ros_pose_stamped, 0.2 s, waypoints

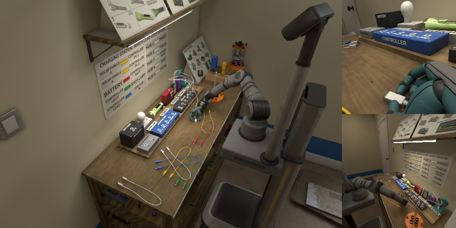R 432 -81 -1, -39 69 -61, 86 50 1, 4, tips 15 26 90, 16 48 91, 5 38 59. Base. Camera -15 1107 1002, 38 -71 -60, -88 -47 0
pose: {position: {x: 0.4316, y: -0.0814, z: -0.0006}, orientation: {x: -0.445, y: -0.779, z: -0.226, w: 0.381}}
gripper: {position: 0.0042}
thumb: {thumb_x: 0.0153, thumb_y: 0.0264, thumb_z: 0.0903}
index: {index_x: 0.0164, index_y: 0.0481, index_z: 0.0912}
middle: {middle_x: 0.0049, middle_y: 0.0383, middle_z: 0.0588}
base: {forward: 0.0000, left: 0.0000, turn_left: 0.000}

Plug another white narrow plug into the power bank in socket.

pose: {position: {x: 0.4304, y: -0.0819, z: 0.0053}, orientation: {x: -0.447, y: -0.775, z: -0.224, w: 0.385}}
gripper: {position: 0.0000}
thumb: {thumb_x: 0.0161, thumb_y: 0.0372, thumb_z: 0.0853}
index: {index_x: 0.0177, index_y: 0.0381, index_z: 0.0848}
middle: {middle_x: 0.0048, middle_y: 0.0379, middle_z: 0.0564}
